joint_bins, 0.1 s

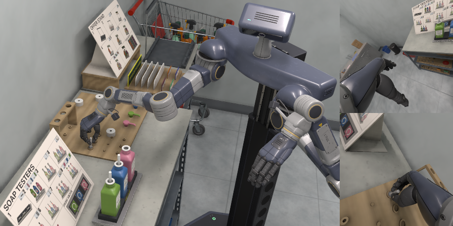R joints -10 78 107 82 -42 -60 -80, 534 -434 53, 0 0 -100, 98 -21 0, 1, tips 16 37 124, 24 54 125, 6 53 125, -10 41 64, -21 39 58. L joints 79 81 -30 116 87 -116 26, 349 351 381, 0 0 -100, -100 0 0, 96, tips 15 12 123, 21 -106 124, 4 -106 125, -13 -107 122, -28 -104 102. Torso joints 634. Base. Camera 1238 943 1286, -52 -63 -57, -80 60 6

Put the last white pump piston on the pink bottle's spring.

128 128 128 128 128 128 128 0 128 129 128 128 128 128 128 128 128 128 128 128 128 128 128 128 128 128 128 128 128 128 255 128 128 128 128 128 128 128 128 128 128 128 128 128 128 128 128 128 128 128
